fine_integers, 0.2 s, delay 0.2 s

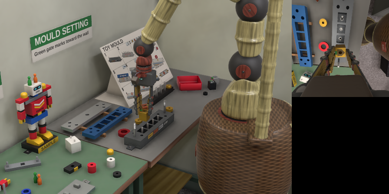R 428 -84 136, -1 -2 -100, -97 25 0, 35. Base. Camera 149 1698 1017, 14 -90 -42, -99 -15 0
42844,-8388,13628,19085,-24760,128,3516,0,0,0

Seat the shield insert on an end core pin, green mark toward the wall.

43577,-7200,10982,17658,-25946,25,2662,8,-19,1
